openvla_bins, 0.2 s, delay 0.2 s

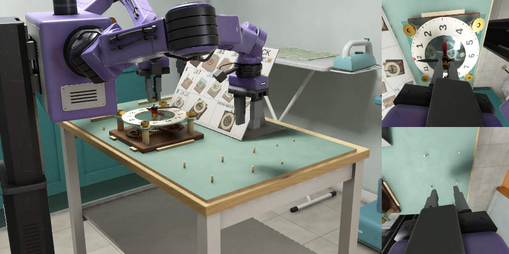R 147 -14 1270, 2 95 30, 67 21 -71, 40. L -114 -93 1513, 2 95 30, -94 12 -33, 15. Base. Camera 501, -2 -95 -30

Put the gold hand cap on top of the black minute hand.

128 128 128 128 128 128 109 128 130 128 128 128 128 0 128 128 128
